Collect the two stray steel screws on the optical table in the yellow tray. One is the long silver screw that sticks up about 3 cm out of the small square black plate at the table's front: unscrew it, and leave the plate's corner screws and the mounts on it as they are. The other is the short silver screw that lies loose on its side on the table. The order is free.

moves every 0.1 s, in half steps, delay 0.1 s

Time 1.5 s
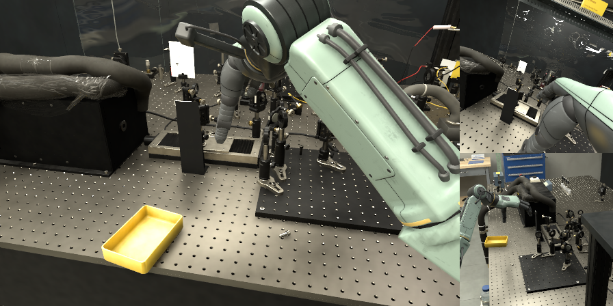C528 R498548384474591532516471594115t519487648i527625649m505626650r484626645e568552290

hold
Rm500498500
Ri497500500m500477498r500488501
Ri495500500m501448482r500451492
Ri493500499m502435455r502429465
Rm502451449r503438437
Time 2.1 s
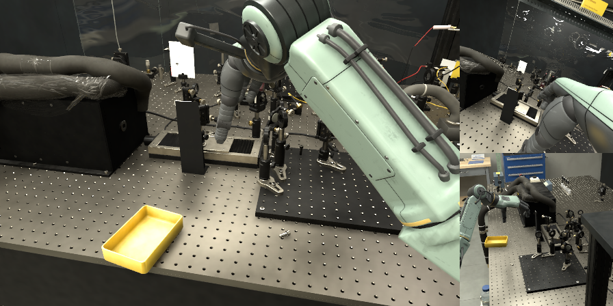C528 R498548384474591532516471594100t519487648i524625649m506587641r483594644e568552290

Rm502478463r503470443
hold
Rm501498492r500500491
Ri499500500m500500494r500500498
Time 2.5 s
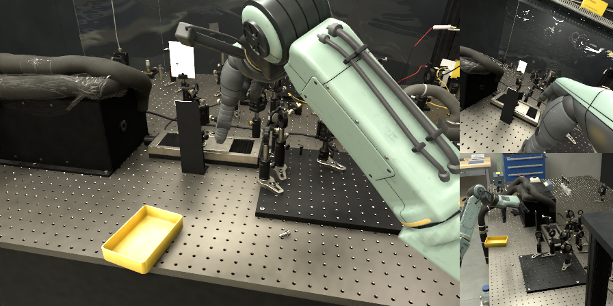C528 R498548384474591532516471594081t520487647i520621650m508553595r486548581e568552290

R507504496508496503500t500503501i500497500
R516510491521492509500t500507501i500494500
R525514486528488511500t500510501i500491500
R528514484530486511500t500511501i500491500
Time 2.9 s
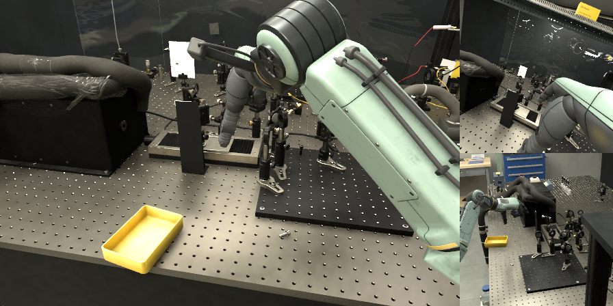C528 R499549383469586540513462592073t520492649i520615650m508553590r486548580e573554286

R528518484530486511500t500511500i500490500
R530524482529484509500t500511500i500489498
R531534481520480499500t500510500i500489492
R536542480510476487500t500508497i501489486
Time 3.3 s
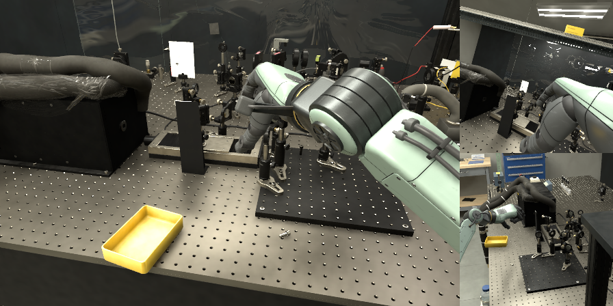C528 R505553380459575552505445583053t520506649i520602649m508553590r486548580e589558273

R534544481500478479500t500509491i502491483
R529542485495482475500t501510485i502491488
R524542485491482474500t502510482i502491494
R524544485487484472500t502509488i502490499
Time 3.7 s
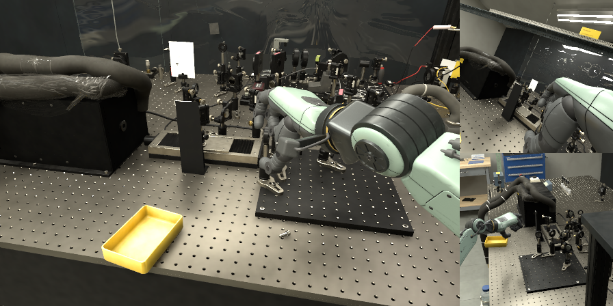C528 R513563376464581546483446582033t521518638i522588631m508553590r486548580e597559266

R524548485487484472500t501509494i501490500
R523550483487484472500t500510499i500495500
R523552483485486471500i500495500
R521554485484488472500t500505500
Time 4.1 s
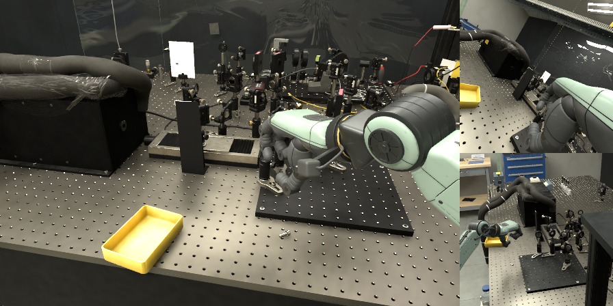C528 R518574372478592534462460584017t522530629i523579631m508553590r486548580e598559265

R520556486484488472500t500505500
R518556484485486473500t500499499i500497499
R520554483485486473500t501507496i502490495m500500497r500500497
R520556483485486471500t500500499i500499500m501500500r501500500
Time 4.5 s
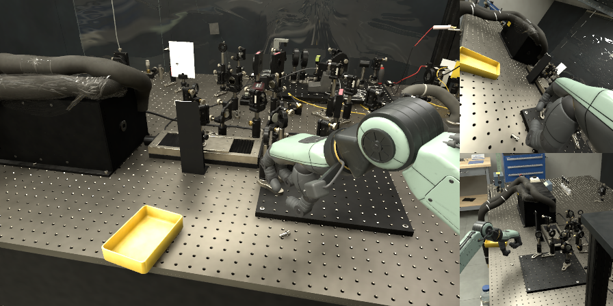C528 R523587368495598521447479582011t522534629i524575631m508553590r486548580e596559267

R514540488489490478500t500503501m500500501
R506516495t500500501i500502501m500500501r500500501
Rt500501501i500502501m499500501
Rt500501500
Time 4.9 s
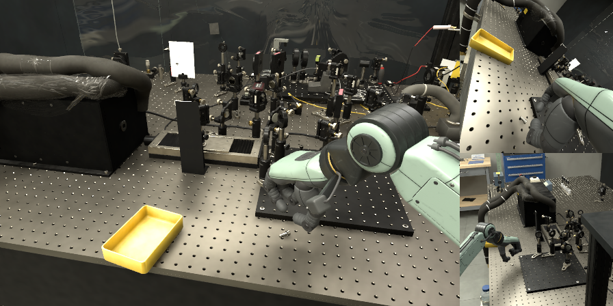C528 R526594366506599515441491580007t522537628i524573630m508553589r487548580e595559269

hold
R500510503
R498524504
R500532506
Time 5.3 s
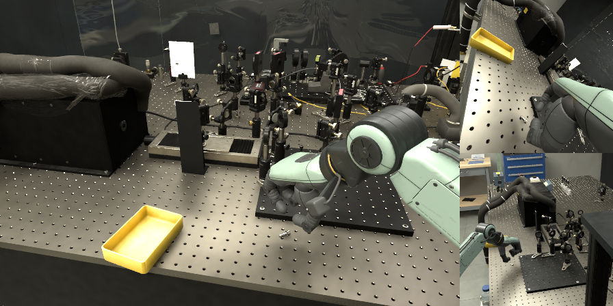C528 R526595366506599515441492580007t522537629i524575631m507552590r487548579e595559269

R501534504
R501532504
R500530503
R500524503
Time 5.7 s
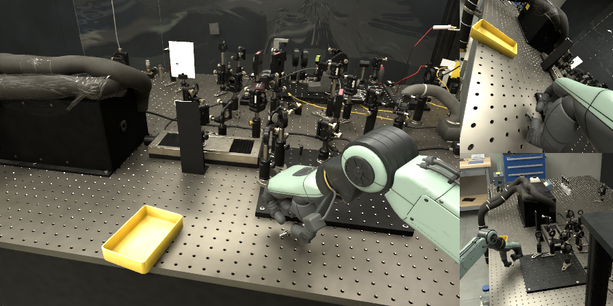C528 R526602367506599515441492580007t522537629i524575631m507552590r487548579e595559268

R501518502
R502512499
R500506500
R500502500
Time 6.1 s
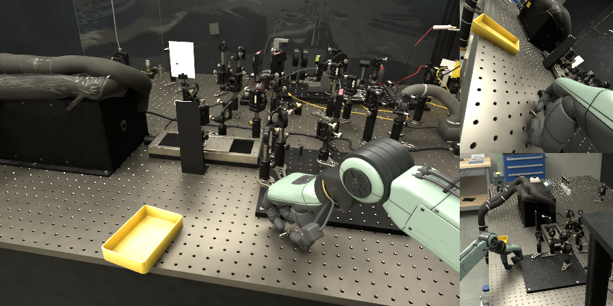C528 R526606367506599515441491580007t522538628i524575631m507552590r487548579e595559268

hold
Ri500499500
Rt500503501i500496500
Rt500504501i500495500
Ri500495500
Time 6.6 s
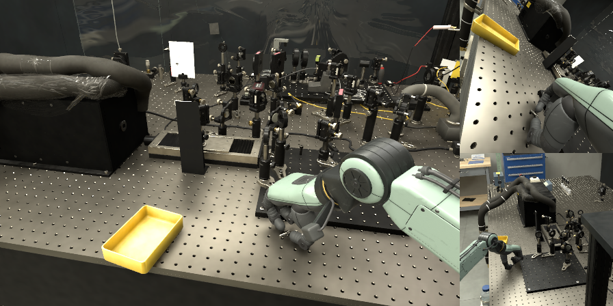C528 R526606367506599515441491580005t522539629i524573631m507552590r487548579e595559268

Rt500503500i500495500
Rt501503500i501495500
Ri501495500
Rt500499500i500499500
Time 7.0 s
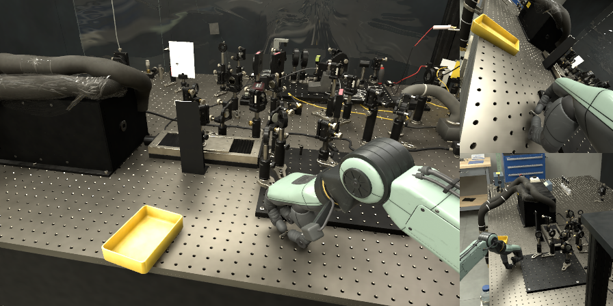C528 R526606367506599515441491580000t522543629i525567631m507552590r487548579e595559268

Rt500501499i500498499m500500499r500500499
Rt500503498i500498498m501499496r500500496
hold
R500496500t501504499i501497499m500500496r500500496
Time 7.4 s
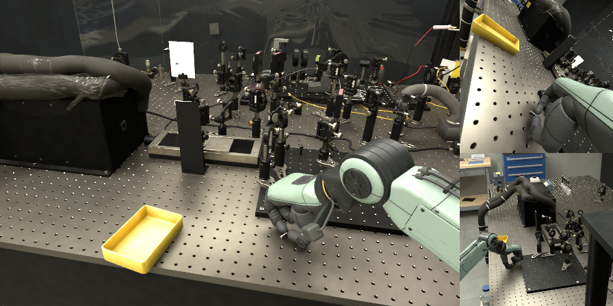C528 R526606367506599515441491580000t522543628i525566630m508552588r487548577e595559268

R500488500m500500496r500500497
R500482500m500500496r500500497
R500482500i500496499m500500496r500501497
R500472500i500496498m500500496r500501497
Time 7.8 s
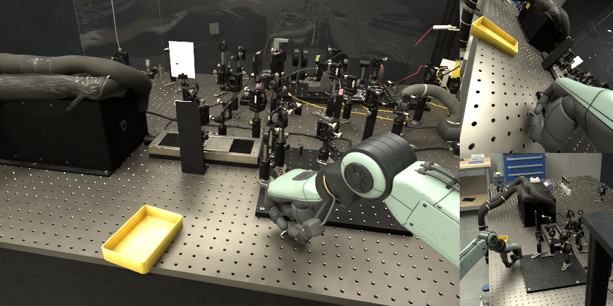C528 R526603367506599515441491580000t522544628i525566631m508552583r487548573e595559268

R498456501
R500462500t500504498m500501497r500501498
R500482500
hold
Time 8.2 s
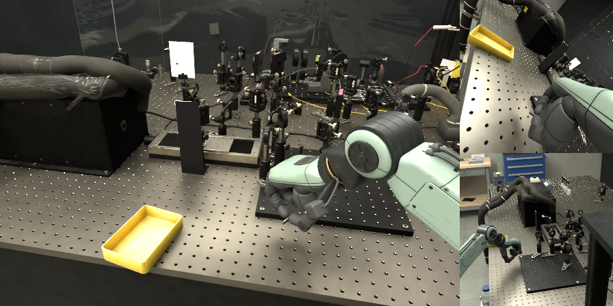C528 R526596367506599515441491580000t522544629i525566631m508552579r487550570e595559269

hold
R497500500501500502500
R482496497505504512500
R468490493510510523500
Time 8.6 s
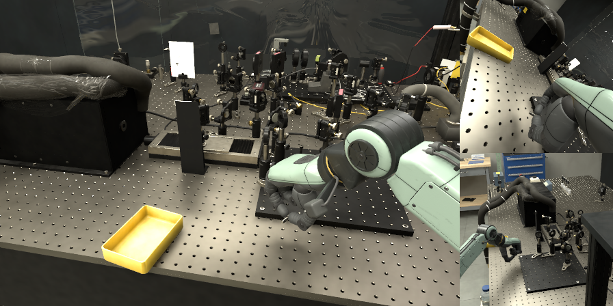C528 R525596367505599516442490580000t522544629i525566631m508553578r486550570e595559269

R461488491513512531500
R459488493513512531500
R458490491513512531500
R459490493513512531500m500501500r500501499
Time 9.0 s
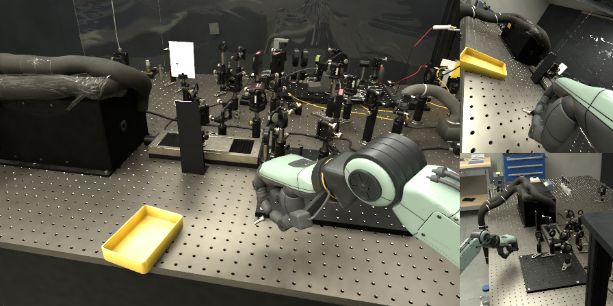C528 R516593366485596525453471583000t522546627i525564629m508553578r486550570e598559265

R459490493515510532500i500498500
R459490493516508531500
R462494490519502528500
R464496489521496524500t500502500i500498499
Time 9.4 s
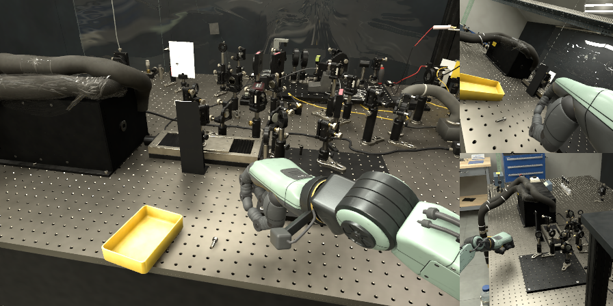C528 R506590365467586538468452582000t522547627i525563630m508554578r486551569e601558262

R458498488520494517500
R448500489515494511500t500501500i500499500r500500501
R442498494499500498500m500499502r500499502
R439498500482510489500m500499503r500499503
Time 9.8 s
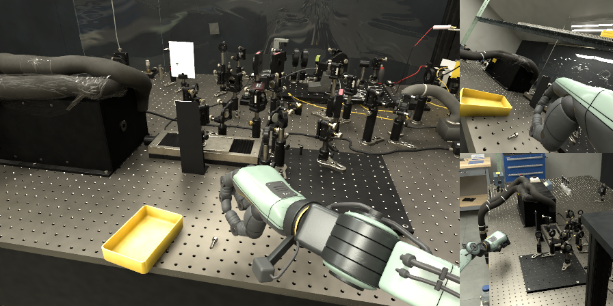C528 R496590363456577546471440574000t522547628i525563630m508554578r486551569e602558263

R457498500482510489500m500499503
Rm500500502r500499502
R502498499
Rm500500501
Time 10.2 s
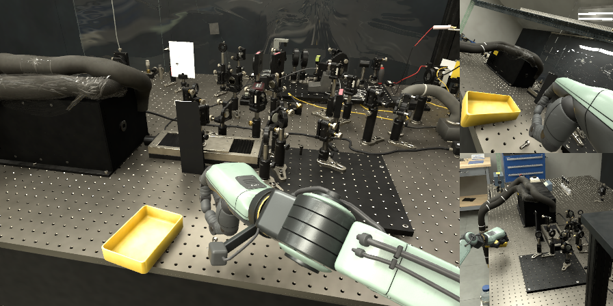C528 R489590363464584541472448581000t522547628i525563630m508553581r487550572e594559269

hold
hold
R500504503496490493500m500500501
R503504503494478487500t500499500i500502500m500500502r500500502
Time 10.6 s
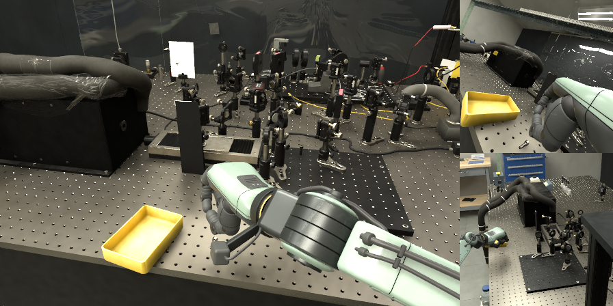C528 R489590363464584540470449581000t522547628i525563630m508553582r487549572e594559269

R503500503494474484500t500494500i499508500m500501504r500499505
R503502503493474482500t500491501i498512500m500501505r500499507
R503504503493474482500
R501502504493472482500m500500503
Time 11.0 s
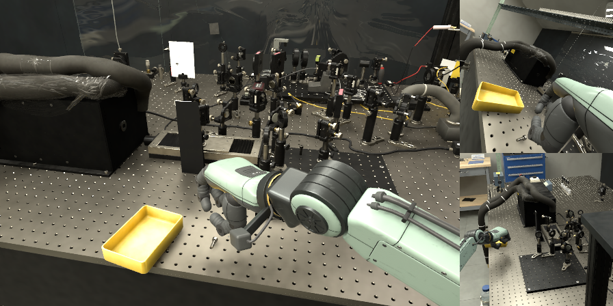C528 R490591363468590529449458575003t522540628i524572630m508553586r487548578e593559270

R500502503492472481500i500502500
R501504502490472482500m500500502
R501504502491472484500m500499502
R503504503493472482500
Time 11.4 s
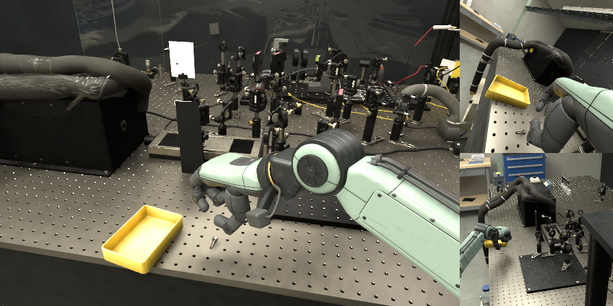C528 R490592363476595517429471564008t522537629i524575630m508553589r487548580e588558275

R501502504492472481500
R500502503492472481500
R500504503492472481500
R500504503492472481500
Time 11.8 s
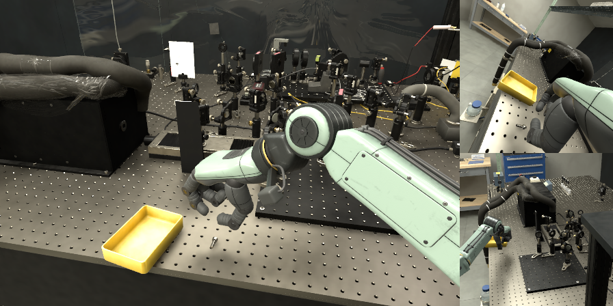C528 R491593363487599508414485549007t522537629i524575630m508552590r487548580e583557283

R501504502491472484500
R501504502491472484500
R501502502494482487500
R498500501498492494500
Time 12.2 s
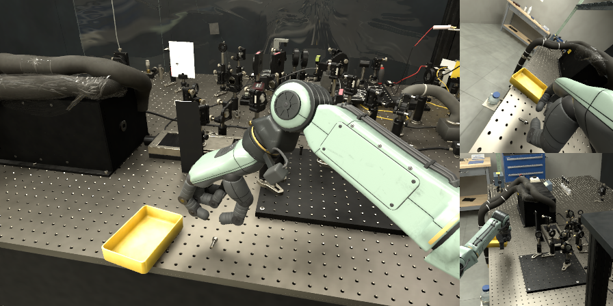C528 R491594363499600501405498530007t522537629i524575630m508552590r487548580e576554292

R500500500
hold
hold
hold
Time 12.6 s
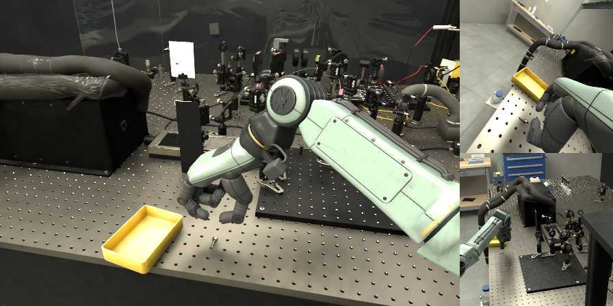C528 R492594363500600500404500528007t522537629i524575630m508552590r487548580e575553294

R499516498500498500500
R497530497500496500500
R499534496500496500500
R499532496500496500500
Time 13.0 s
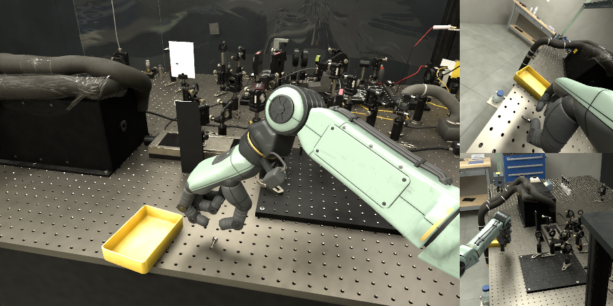C528 R491598363500600500404500526007t522537629i524575630m508552590r487548580e575553293

R497530497
R499528498
R500522500
R500518500
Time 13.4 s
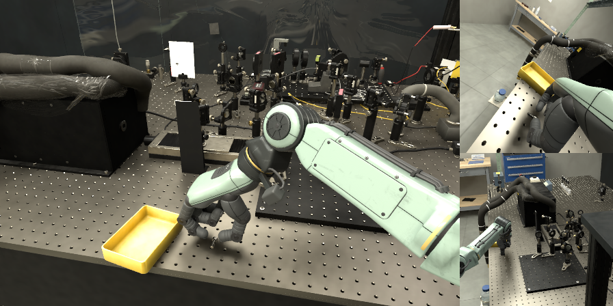C528 R491605362500600500403501525007t522537629i524575630m508552590r487548580e575553293

R500508500
hold
hold
R500502500500498500500
Ri499500501
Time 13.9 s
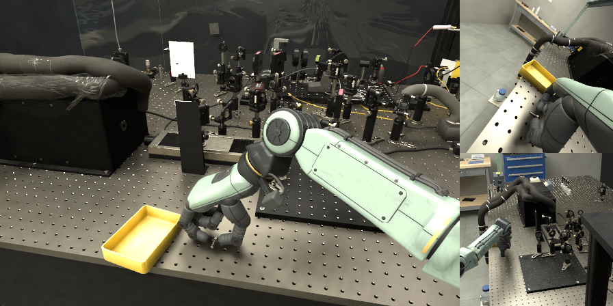C528 R491606362500600500403500525007t522537629i524575630m508552590r487548580e575553293

hold
Rt500501500i500499501
Rt500505500i500496501
hold
Ri501495500
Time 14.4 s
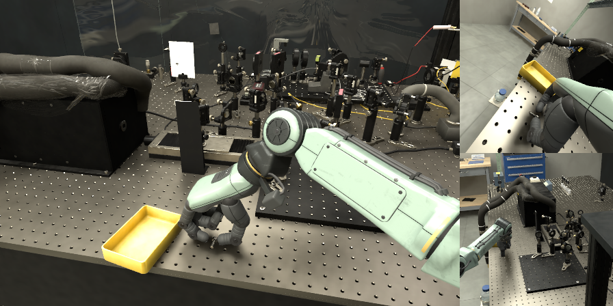C528 R491606362500600500403500524004t522540629i524573630m508552590r487548580e575553293

Rt500503500i501495500
Ri501495500
Rt500503500i500496501
Rt500500499i499500500m500500499
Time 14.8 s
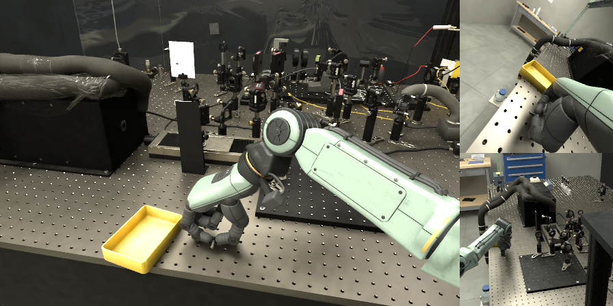C528 R491606362500600500403500524000t522543629i525567630m508552590r487548580e575553293

Rt501502498i500499499m500500497r500500497
Rm500499496r500500496
Rt501504498i501497499m500500496
R500494500m500500496r500500496
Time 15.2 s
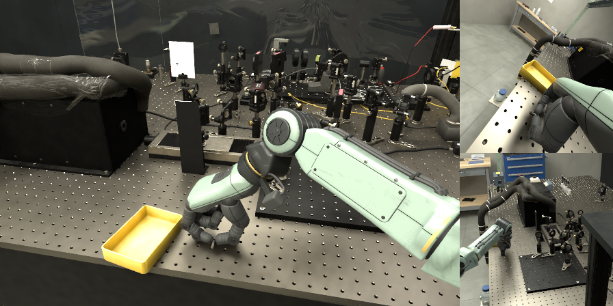C528 R491606362500600500403500524000t523543628i525567630m508552587r487548577e575553293

R500486500m500500496
R500482500i500497499m500500496r500500497
R500478500m500500496r500501497
R500464500m500500497r500501497
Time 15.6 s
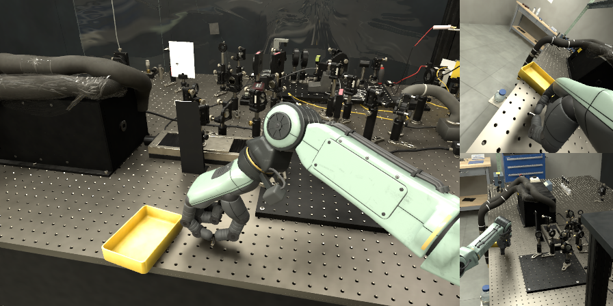C528 R491603362500600500403500524000t523544628i525567630m508552582r487548573e575553293

R500454500m500501497
R500468500t500503499i501497498r500501498
hold
hold
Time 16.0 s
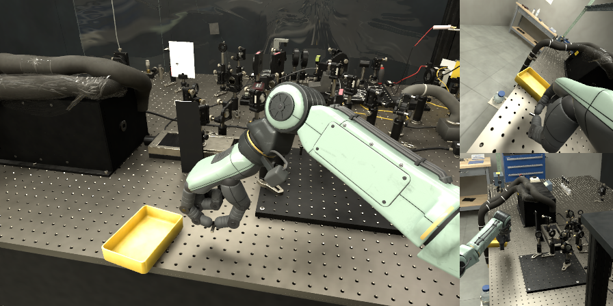C528 R491596362500600500403500524000t523544628i525566630m508553578r487550570e575553293

hold
R490496501502516506500
R482490500503530510500
R479490500505534512500
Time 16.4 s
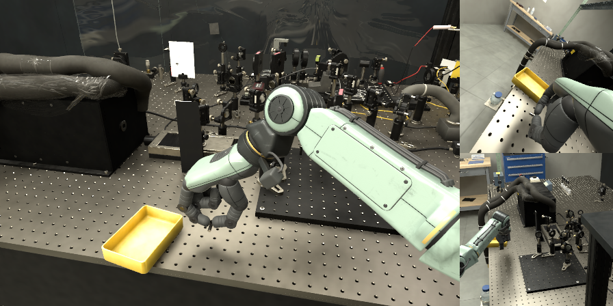C528 R489596362497600501405497532000t523544628i525566630m508553578r487550569e575553292

R479490500506534510500
R479490500506534510500
R479490500506534513500
R477492498505534512500
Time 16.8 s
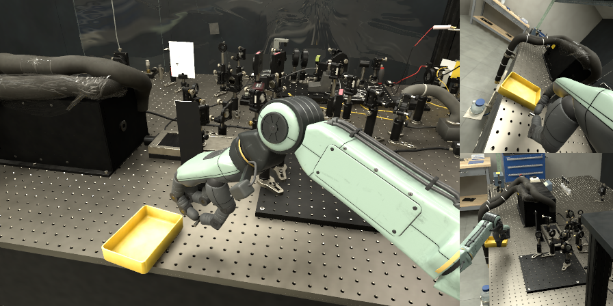C528 R484593363490599506418488555000t523544628i525566630m508553578r487550569e577555287

R476492500505534509500
R473492499501534507500
R469494498498536504500
R466496500496536501500
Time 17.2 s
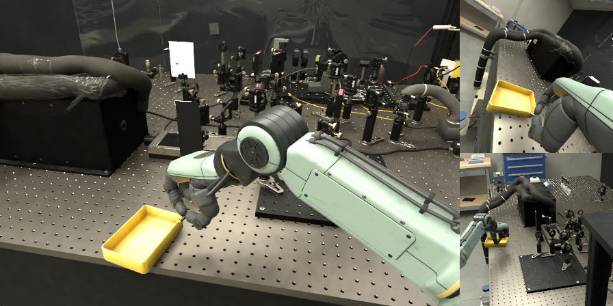C528 R478592363486598511436483575000t523544628i525566630m508553578r487550569e576555284

R463498500494536500500
R462498501496536501500
R460496500497536500500
R457494500500536500500
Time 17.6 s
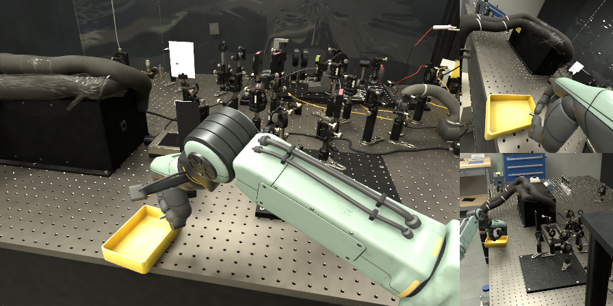C528 R470591363488599511459485590000t523544628i525566630m508553578r487550569e567553286

R456492501503536500500
R457492500503536500500
R459492498503534500500t500502500i500496498r500501500
R475496498502520499500
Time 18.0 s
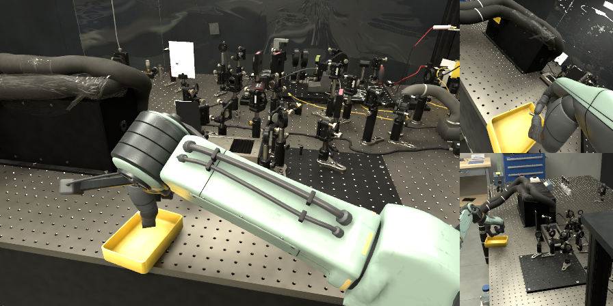C528 R461590363491599515485484598000t523544628i525566630m508553578r487550569e554547288

R492498499
hold
hold
hold
